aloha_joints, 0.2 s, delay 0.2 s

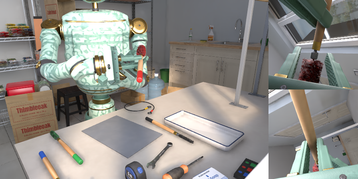R joints 63 5 -42 62 136 -60 44, 605 104 340, 9 99 6, -20 7 -98, 15. L joints 28 1 -41 96 49 81 -68, 545 127 353, 67 44 60, 9 75 -65, 46. Torso joints 304. Base. Camera 1294 -78 462, -93 22 -31, 24 97 -2
[0.493, 0.014, -0.719, 1.677, 0.848, 1.413, -1.188, 0.42, 1.107, 0.085, -0.729, 1.086, 2.367, -1.043, 0.761, 0.14, 0.304, 0.000, 0.000, 0.000]

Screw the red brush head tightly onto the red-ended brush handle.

[0.479, -0.135, -0.659, 1.681, 0.880, 1.480, -1.261, 0.42, 1.105, 0.088, -0.729, 1.090, 2.365, -1.040, 0.763, 0.00, 0.304, 0.000, 0.000, 0.000]
